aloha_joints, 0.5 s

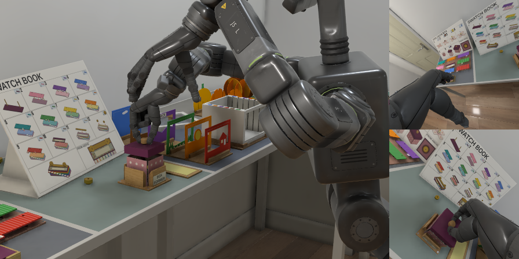R joints 103 25 -84 112 59 -103 98, 502 -60 916, 0 0 -100, 96 -30 0, 4, tips 15 34 124, 15 61 126, 6 45 63, -10 43 56, -22 42 51. L joints 129 68 -72 117 93 -102 49, 409 295 1111, 0 0 -100, -100 0 0, 96, tips 15 12 123, 21 -106 124, 4 -106 125, -13 -107 122, -28 -104 102. Torso joints 186. Base. Camera 270 1505 1384, 7 -96 -27, -100 -7 2
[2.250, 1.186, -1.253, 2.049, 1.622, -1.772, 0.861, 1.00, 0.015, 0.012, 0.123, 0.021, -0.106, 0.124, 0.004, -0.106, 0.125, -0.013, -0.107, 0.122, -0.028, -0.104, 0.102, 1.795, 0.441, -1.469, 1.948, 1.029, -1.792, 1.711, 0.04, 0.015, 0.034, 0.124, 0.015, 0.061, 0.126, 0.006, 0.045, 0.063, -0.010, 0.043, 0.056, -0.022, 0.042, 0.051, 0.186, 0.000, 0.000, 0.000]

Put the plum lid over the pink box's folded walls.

[2.255, 1.182, -1.251, 2.047, 1.624, -1.777, 0.862, 1.00, 0.015, 0.012, 0.123, 0.021, -0.106, 0.124, 0.004, -0.106, 0.125, -0.013, -0.107, 0.122, -0.028, -0.104, 0.102, 1.895, 0.345, -1.618, 1.939, 1.027, -1.828, 1.798, 0.00, 0.016, 0.045, 0.121, 0.017, 0.051, 0.122, 0.006, 0.045, 0.063, -0.010, 0.042, 0.056, -0.021, 0.041, 0.051, 0.185, 0.000, 0.000, 0.001]
